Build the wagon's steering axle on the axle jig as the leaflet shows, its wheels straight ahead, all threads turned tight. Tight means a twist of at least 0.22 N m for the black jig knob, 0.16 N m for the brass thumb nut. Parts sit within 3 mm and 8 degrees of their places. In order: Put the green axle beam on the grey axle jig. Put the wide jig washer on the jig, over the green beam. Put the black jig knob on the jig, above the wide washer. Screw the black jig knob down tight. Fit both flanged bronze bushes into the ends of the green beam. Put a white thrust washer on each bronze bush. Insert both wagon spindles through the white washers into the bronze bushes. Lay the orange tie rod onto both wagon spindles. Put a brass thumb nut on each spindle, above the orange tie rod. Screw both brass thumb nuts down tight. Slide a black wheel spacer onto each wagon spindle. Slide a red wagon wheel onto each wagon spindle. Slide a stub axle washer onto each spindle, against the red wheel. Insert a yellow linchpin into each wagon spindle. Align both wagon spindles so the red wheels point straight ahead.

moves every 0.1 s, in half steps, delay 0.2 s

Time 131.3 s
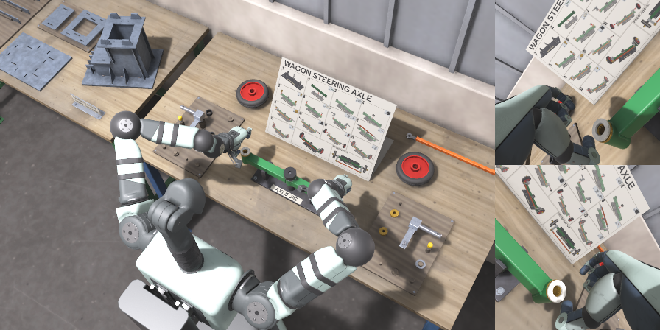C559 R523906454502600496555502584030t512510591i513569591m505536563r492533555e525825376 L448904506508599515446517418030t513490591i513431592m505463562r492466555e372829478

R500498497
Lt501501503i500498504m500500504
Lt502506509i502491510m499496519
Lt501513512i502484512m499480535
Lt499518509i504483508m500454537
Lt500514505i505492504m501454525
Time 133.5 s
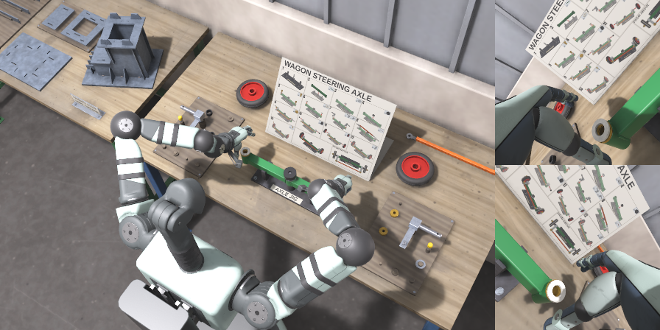C559 R523905454502600496555502583080t513490603i519589605m505589605r492533555e525825376 L448904506508599515446517418080t513511603i519411604m505411606r492466555e372829478

R565472471t500512500i500490500m500490500e527518445 L447472550496500502500t500487501i500510501m500510500e433522500
R586492461503500503500t500508500i500490500m500489500 L434492565493500502500t500488500i500510500m500511500
R595508459503500503500t500505500i500489500m500489500 L429508574493500502500t500489500i500510500m500511500
R598512459i500489500m500488500 L428512576493500502500t500496500i500511500m500511500
R598512459503502500500t500502498i500496500m500495500 L427512574493500502500t500495500i500505500m500505500
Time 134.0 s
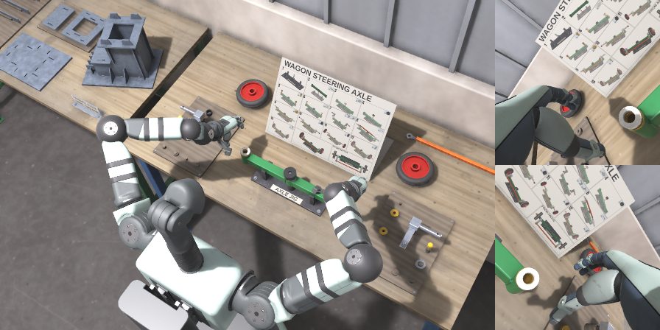C559 R536901449501600498555501584064t513502605i520578605m505579605r492533555e530828365 L438900515507599512445514417063t513497605i520421606m505420606r492466555e359833477

R597510457504502501500t500505499i500496500m500495500 L424510575493500502500i500504500m500505500
R597510457i500498500 L425510573494500501500t500495500
R597512457503500503500t500505500 L428510573494500501500t501480497i499510499m500510498r500500499
R591514461t500505500i500497500m500497500 L432512571493500502500t500499500i500502500m500502500r500500501
R580514465503500500500t501516498i500492499m500492498r500501498 L440514562495500503500t500503500i500501500
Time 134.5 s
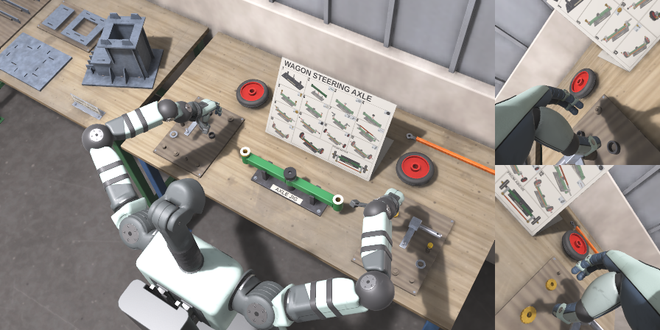C559 R562904439500600501555499583048t513508604i520568606m505568605r492533555e535837352 L419903535505600506445507417045t513489605i520431605m505431606r492466555e347841476

R562516471503500500500t500501500i500499500m500499500r500501500 L452516546496500502500
R542518480i500502500m500502500 L468520530
R519512490r500500501 L483512515
R505504497
Rt500499500
